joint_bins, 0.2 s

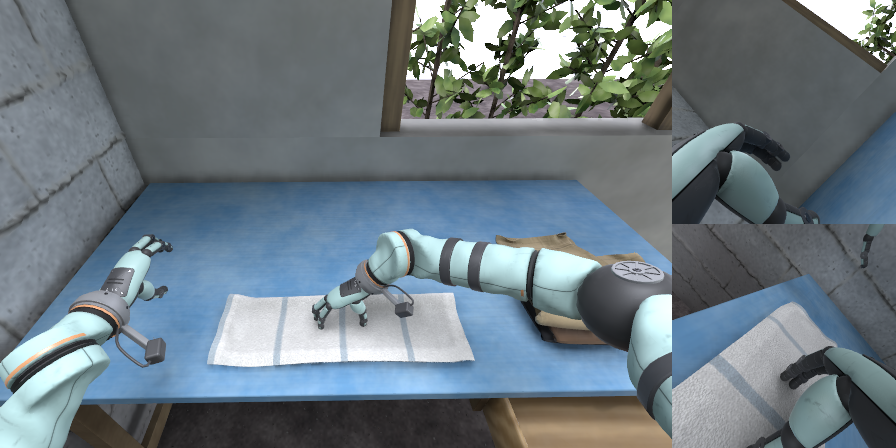R joints 80 34 -85 71 -77 51 111, 525 -11 824, 0 0 -100, -2 100 0, 70, tips 12 -2 105, 18 80 106, 3 81 105. L joints 9 27 2 131 21 -59 39, 516 285 987, 71 0 -71, -71 0 -71, 54, tips 13 -6 105, 18 -73 105, 3 -73 105. Torso joints 241. Base. Head 0 31. Camera 151 1 1377, 78 0 -63, 0 -100 0

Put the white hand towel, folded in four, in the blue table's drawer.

126 126 128 124 128 127 125 221 128 128 128 128 128 128 128 128 128 128 128 128 128 128 128 128 171 128 128 128 128 128 128 128 128 128 128 128 128 128 128 128
